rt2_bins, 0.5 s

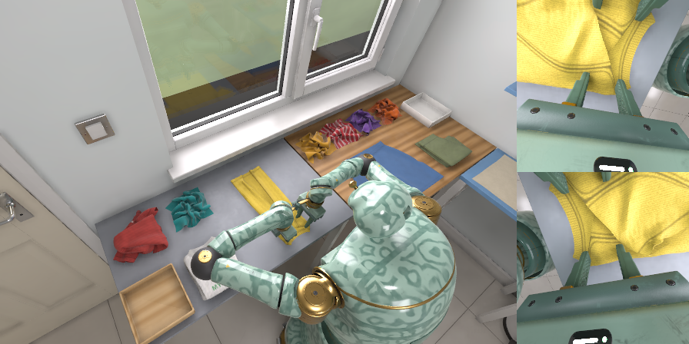R 412 -6 18, -1 20 -98, 100 3 0, 44. L 407 99 18, 1 -20 -98, -100 -4 0, 44. Base. Camera 90 499 1049, 48 -38 -79, -56 -83 5

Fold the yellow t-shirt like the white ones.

0 129 129 126 128 127 128 161 129 128 127 128 129 128 160 128 128 128
